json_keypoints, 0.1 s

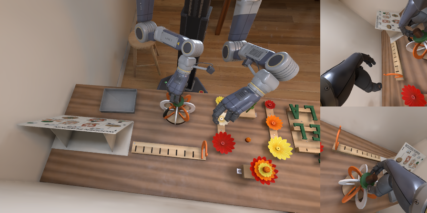R 441 70 185, -1 1 -100, 97 -23 -1, 35, tips 15 22 124, 24 72 125, 6 72 125, -10 40 66, -21 40 59. L 534 274 305, 36 5 -93, -58 79 -18, 63, tips 15 -8 124, 24 -85 126, 6 -86 125, -10 -40 66, -21 -39 59. Base. Camera 834 150 908, -39 -18 -90, -35 94 -4
{"right": {"points": [441.5, 68.4, 305.4, 413.9, 76.2, 185.6, 467.5, 63.6, 185.1], "thumb": [14.8, 21.6, 124.2], "index": [24.0, 71.5, 125.1], "middle": [6.2, 71.8, 125.3], "ring": [-9.9, 40.1, 65.6], "little": [-21.2, 39.7, 59.1]}, "left": {"points": [491.3, 268.4, 416.7, 509.9, 307.1, 297.3, 558.2, 241.8, 312.2], "thumb": [15.2, -7.8, 124.4], "index": [23.8, -85.3, 125.6], "middle": [6.4, -85.6, 125.4], "ring": [-9.7, -40.3, 66.3], "little": [-21.4, -39.0, 59.3]}, "base": [0.0, 0.0, 0.000]}

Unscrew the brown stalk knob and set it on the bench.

{"right": {"points": [443.5, 71.3, 305.3, 420.9, 88.2, 185.5, 463.7, 53.7, 185.2], "thumb": [15.0, 21.3, 124.2], "index": [24.0, 71.6, 125.1], "middle": [6.2, 72.1, 125.3], "ring": [-9.9, 39.9, 66.3], "little": [-21.4, 38.7, 59.9]}, "left": {"points": [491.6, 269.1, 416.3, 510.2, 307.6, 296.9, 558.4, 242.4, 311.8], "thumb": [15.3, -7.7, 124.3], "index": [23.8, -86.0, 125.6], "middle": [6.3, -85.1, 125.3], "ring": [-9.7, -40.3, 66.4], "little": [-21.2, -39.0, 59.2]}}
